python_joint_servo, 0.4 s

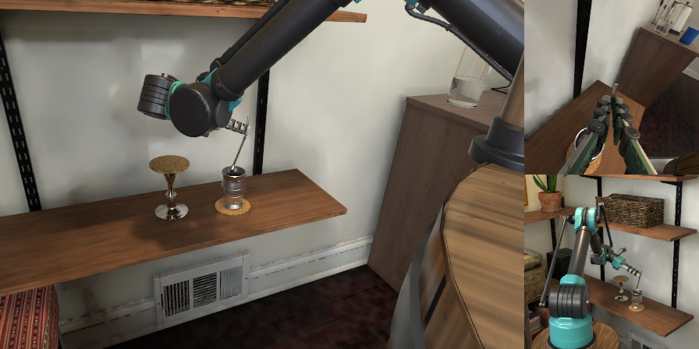R joints -96 58 134 -63 106 -88, 353 672 230, 88 -18 -44, -16 -98 9, 4. Camera -383 179 549, 77 45 -45, 53 -85 7
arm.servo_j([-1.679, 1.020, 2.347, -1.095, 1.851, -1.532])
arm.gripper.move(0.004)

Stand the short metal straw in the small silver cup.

arm.servo_j([-1.679, 1.130, 2.421, -1.096, 1.859, -1.529])
arm.gripper.move(0.000)
